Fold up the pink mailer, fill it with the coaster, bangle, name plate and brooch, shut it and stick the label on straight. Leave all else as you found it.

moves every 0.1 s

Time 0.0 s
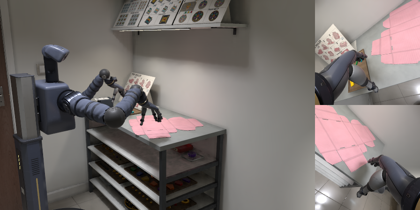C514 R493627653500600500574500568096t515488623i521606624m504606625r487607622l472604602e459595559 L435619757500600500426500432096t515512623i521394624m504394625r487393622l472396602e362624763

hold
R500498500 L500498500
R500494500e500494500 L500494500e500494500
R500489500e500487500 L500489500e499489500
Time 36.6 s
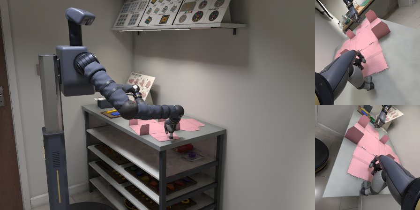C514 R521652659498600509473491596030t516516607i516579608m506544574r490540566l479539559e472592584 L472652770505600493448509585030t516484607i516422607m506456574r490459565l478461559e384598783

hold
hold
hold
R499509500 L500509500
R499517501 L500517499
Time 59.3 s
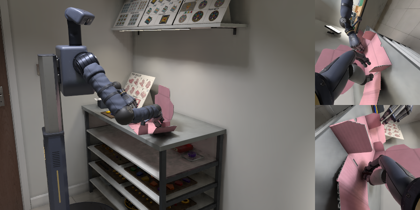C514 R511652693548583528457494590000t514541624i523553625m506553624r490543556l478542551e466601589 L462637734542589517450507586029t515475624i524431625m506431625r490460566l479461559e362597785

L501520500t501491498i499505499m500505499r500500498l500499499
L501512501t500499500i500501500m500501500r500500501l500499500
Lt501492498i499504499m500504499r500500499l500500499
Lt500502500i500499500m500500501r500500501l500500501
Lt500495499i500503499m500503499r500500498l500500499
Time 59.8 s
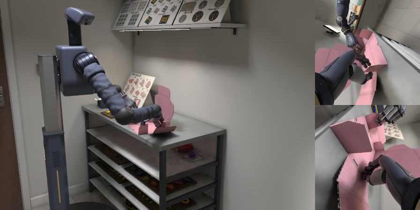C514 R511652693548583528457494590000t514541624i523553625m506553624r490543556l478542551e466601589 L462641734542589517450508586020t516469623i523434625m506434625r490460565l479461559e362598784

Lt499501502i501502501m500503501r500500501l500500501
Lm500504501
Lt499500501i500502501m500503501
Lt500496500i500505500m500505500
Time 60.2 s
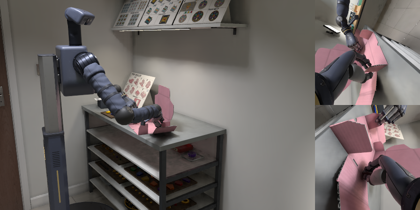C514 R511652693548583528457494590000t514541624i523553625m506553624r490543556l478542551e466601589 L462641734542589517450507586016t515469624i524437626m506439626r490460566l479461560e362598784

Lt500495500i500506500m500506500
Li500506500m500506500
Lt500496500i500506500m500506500
Lt500495500i500506500m500506500
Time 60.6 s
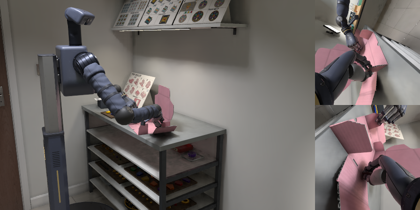C514 R511652693548583528457494590000t514541624i523553625m506553624r490543556l478542551e466601589 L462641734542589517450507586004t515464625i524444626m506446626r490460566l479461560e362598784

Li500506500
Lt500496498i499502499m500503498
Lt501488495i498504497m500506496r500500497l500500498
Lt502480492i498507496m499509494l501500497
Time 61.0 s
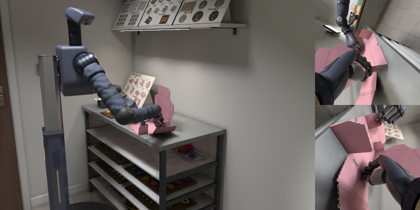C514 R511652693548583529457494590000t514541624i523553625m506553624r490543556l478542551e466601589 L462641734542589517450507586000t515462624i523448625m507447625r490460565l478461559e362598784

L502501500t502480491i498508496m499510494r500500497
Lt502480492r500500497l501499497
L505500502499500502500i498507497m499511494r500500497
L509499504497500504500r500500497l500500498
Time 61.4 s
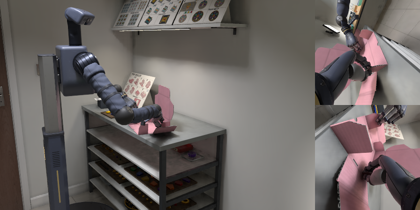C514 R511652693548583528457494590000t514541624i523553625m506553624r490543556l478542551e466601589 L462641734540590516450508586000t515461624i523449624m506447625r490460561l479460555e362598784

L513498506496501506500r500500497l500500498
L516498507495501507500
L518499508494500508500r500499497l500499498
L519500508493500509500
